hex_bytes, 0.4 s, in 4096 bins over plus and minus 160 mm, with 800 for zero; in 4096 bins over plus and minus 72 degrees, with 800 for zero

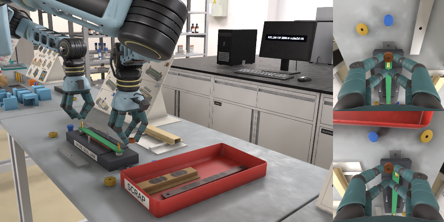R -105 299 818, -4 100 6, -79 0 -61, 15, tips 19 -15 131, 19 16 131, -19 6 128, -19 -6 128. L -293 299 1023, 4 100 -5, 79 0 61, 15, tips 18 15 130, 19 -16 131, -19 -7 128, -19 6 128. Base. Camera 1232, 0 27 96, 100 0 0

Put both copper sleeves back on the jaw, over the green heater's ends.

73A882843800800800FF180080080080080080080080080080080080071A7FB840800800800FFB800800800800800800800800800800800800800800800
